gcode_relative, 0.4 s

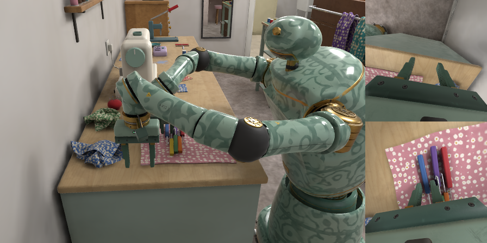R 614 -60 161, -1 -34 -94, -100 2 0, 22. L 692 223 218, 0 0 -100, 100 -2 0, 56. Base. Camera 623 902 686, -6 -89 -46, -100 7 0

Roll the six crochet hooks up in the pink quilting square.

T1 G91 G1 X0.9 Y2.1 Z5.1 A0.0 B0.0 C0.0 S56.0
T2 G91 G1 X-0.6 Y-6.7 Z0.0
